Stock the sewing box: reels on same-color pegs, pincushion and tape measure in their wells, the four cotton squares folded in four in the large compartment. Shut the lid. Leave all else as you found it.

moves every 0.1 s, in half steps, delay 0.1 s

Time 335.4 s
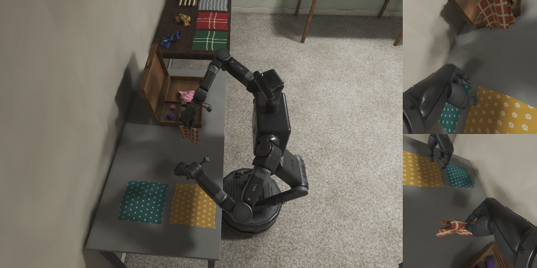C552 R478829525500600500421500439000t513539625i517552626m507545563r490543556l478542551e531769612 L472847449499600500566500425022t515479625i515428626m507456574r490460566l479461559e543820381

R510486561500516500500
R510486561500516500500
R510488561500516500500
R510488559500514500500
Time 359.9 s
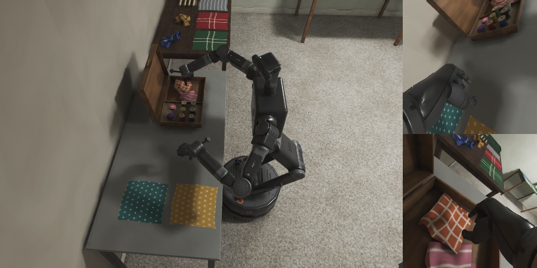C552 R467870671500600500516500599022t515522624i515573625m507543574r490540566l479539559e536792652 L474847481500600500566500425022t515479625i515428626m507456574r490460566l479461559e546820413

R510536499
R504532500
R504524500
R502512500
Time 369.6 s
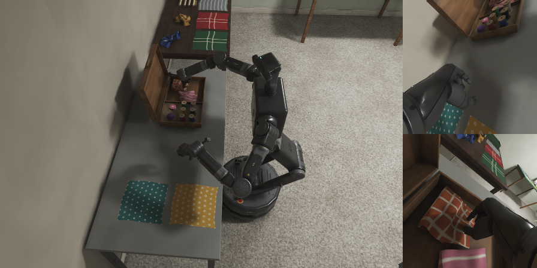C552 R462879673500600500518500598004t515533625i516560626m507543574r490540566l479539559e531801646 L475847481500600500566500425022t515479625i515428626m507456574r490460566l479461559e546820413

Rt500507499i501493499
Rt500507499i501493499
Rt500507499i501493499
hold
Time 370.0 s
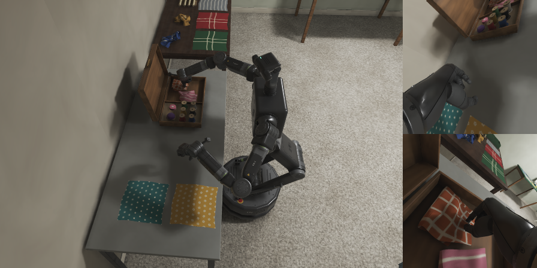C552 R462879673500600500518500598000t515538625i516555626m507543574r490540566l479539559e531801646 L474847481500600500566500425022t515479625i515428626m507456574r490460566l479461559e546820413

Rt501501499i501494499
R504502502t501509497i501492497
Rt502520493i503482493m500500497r500500498l500500498
Rt503530488i505474487r500500497
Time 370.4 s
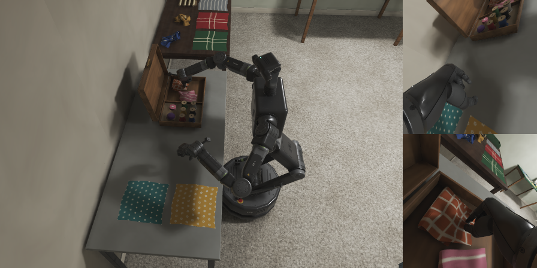C552 R462879673500600500518500598000t515538625i516553626m507543574r490540565l479539559e531801646 L474847481500600500566500425022t515479625i515428626m507456574r490460566l479461559e546820413

Rt504531486i506471485m500500497r500500497l501500497
Rm500500497r500500497
Rm500500497r500500497l501501498
R502502500m500500497r500500497l500500498
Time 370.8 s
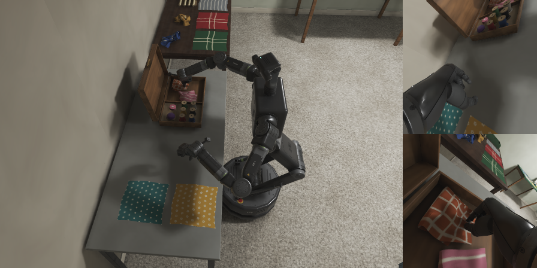C552 R462879673500600500518500598000t515540625i516553626m507543569r490540561l479540555e531801646 L474847481500600500566500425022t515479625i515428626m507456574r490460566l479461559e546820413

Rm500500497r500500497l500500498
Rm500500497l500500498
Rm500500497r500501497l500501498
Rm500500497l500501498
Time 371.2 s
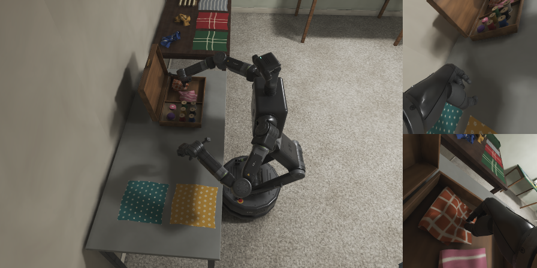C552 R462879673500600500518500598000t515540625i516553626m507543566r490540558l479540553e531801646 L474847481500600500566500425022t515479625i515428626m507456574r490460566l479461559e546820413

R502498500m500501498
R502496502m500501498r500501499l500501499
R502494502m500501499
R500486502500502500500m500501499r500501499l500501499
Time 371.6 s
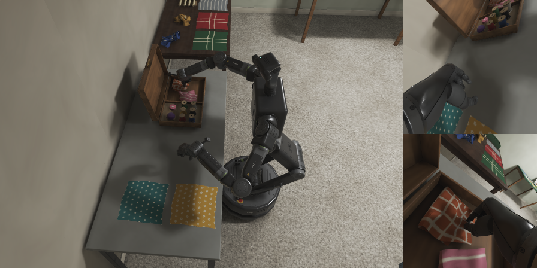C552 R462879673500600500518500598000t515540625i516553626m507544563r490541557l478541551e531800646 L474847481500600500566500425022t515479625i515428626m507456574r490460566l479461559e546820413

R498476500r499501499
R494466501r499502499
R492464503
R490464503r500501500
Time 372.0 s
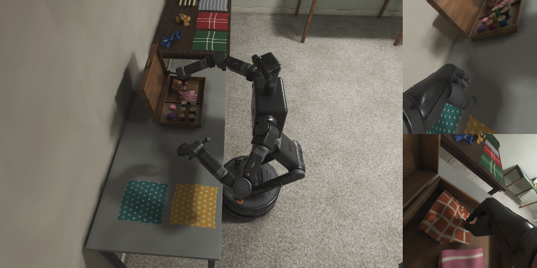C552 R460874674500600500519500598000t515540625i516553626m507545563r490543556l478542551e531798646 L474847481500600500566500425022t515479625i515428626m507456574r490460566l479461559e546820413

R486466503
R482466502
R482468502
R480470502500498500500
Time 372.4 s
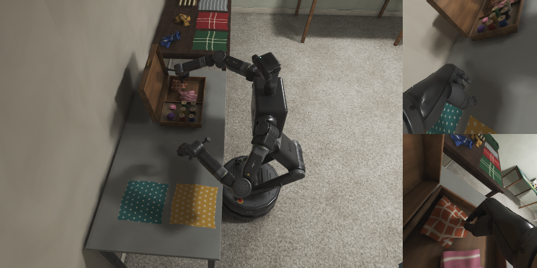C552 R457867674500600500519500598000t515540625i516553626m507545563r490543556l478542551e528796644 L474847481500600500566500425022t515479625i515428626m507456574r490460566l479461559e546820413

R478472502
R476472502500498500500
R476474502500498500500
R478478502502498502500
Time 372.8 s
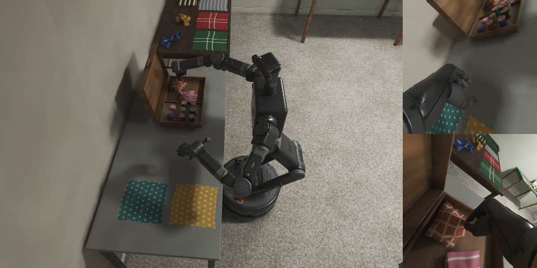C552 R452862675500600499518501598000t515540625i516553626m507545563r490543556l478542551e524796639 L474847481500600500566500425022t515479625i515428626m507456574r490460566l479461559e546820413

R480484502502498502500
R488488501
R494492501
hold
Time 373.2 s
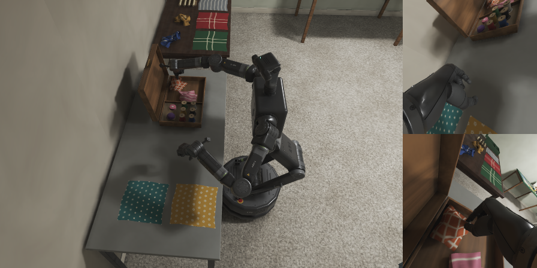C552 R449859675500600500517500599000t515540625i516553626m507545563r490543556l478542551e522797634 L474847481500600500566500425022t515479625i515428626m507456574r490460566l479461559e546820413

hold
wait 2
R502494500
R500490500500498502500
R500482500
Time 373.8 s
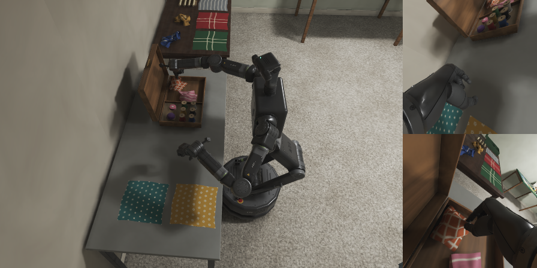C552 R448859675500600500517500599000t515540625i516553626m507545563r490543556l478542551e522797634 L474847481500600500566500425022t515479625i515428626m507456574r490460566l479461559e546820413

R500474500498498502500
R500468500498498504500
R498464502501498506500
R498464502501498506500
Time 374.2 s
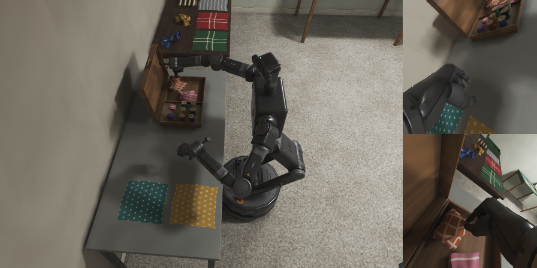C552 R448854675497600500515501599000t515540625i516553626m507545563r490543556l478542551e523793637 L474847481500600500566500425022t515479625i515428626m507456574r490460566l479461559e546820413

R498462500500498504500
R498464502500498504500e505478506
R496464500501496506500e507476509
R498468500e509480507
